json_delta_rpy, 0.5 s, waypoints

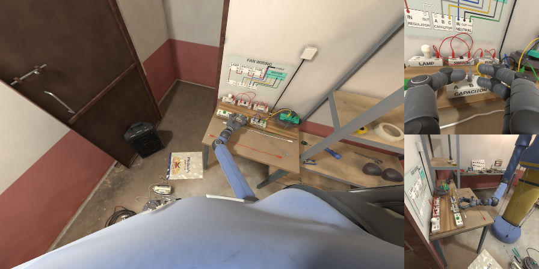R 823 -386 873, 75 -65 -10, -65 -76 4, 21, tips 0 -23 159, 15 21 160, -15 22 160. Base. Camera 124 -10 1735, 53 -4 -84, -8 -100 0

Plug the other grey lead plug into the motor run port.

{"arm": {"position": {"x": -85.4, "y": -38.9, "z": 49.9}, "rotation": {"roll": 2.1, "pitch": 26.0, "yaw": 5.9}, "thumb": {"thumb_x": 0.0, "thumb_y": -0.3, "thumb_z": 0.3}, "index": {"index_x": 0.0, "index_y": 0.5, "index_z": 0.1}, "middle": {"middle_x": 0.0, "middle_y": -0.5, "middle_z": -0.1}}, "base": {"forward": 0.0, "left": 0.1, "turn_left": 0.0}}
